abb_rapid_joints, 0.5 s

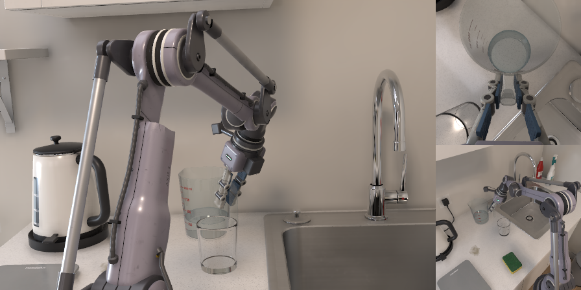R joints 20 24 112 26 78 114, 547 -88 100, 34 34 -88, 69 -72 -1, 20. Camera -575 -153 430, 98 7 -19, 6 -100 -5
MoveAbsJ [19.8,24.0,111.9,26.4,77.9,113.6], vmax, fine, tool0;
g_MoveTo 19.6;

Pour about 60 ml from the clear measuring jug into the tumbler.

MoveAbsJ [19.8,24.1,111.9,26.4,77.8,113.7], vmax, fine, tool0;
g_MoveTo 0.0;
